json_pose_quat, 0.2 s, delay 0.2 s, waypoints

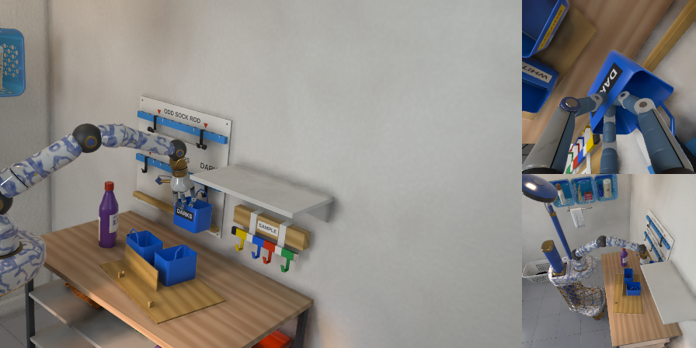R 700 -196 1014, 28 1 -96, 96 1 28, 0, tips 0 -10 146, 6 5 146, -6 4 146. Base. Camera -629 -1523 1759, 77 57 -30, 62 -78 11
{"arm": {"position": [0.700, -0.196, 1.014], "rotation": [0.094, 0.698, 0.703, 0.102], "gripper": 0.000, "thumb": [0.000, -0.010, 0.146], "index": [0.006, 0.005, 0.146], "middle": [-0.006, 0.004, 0.146]}, "base": [0.000, 0.000, 0.000]}

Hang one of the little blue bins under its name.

{"arm": {"position": [0.712, -0.196, 0.994], "rotation": [0.097, 0.695, 0.704, 0.110], "thumb": [0.000, 0.002, 0.140], "index": [-0.008, -0.005, 0.135], "middle": [0.009, -0.005, 0.135]}, "base": [-0.001, 0.000, 0.000]}
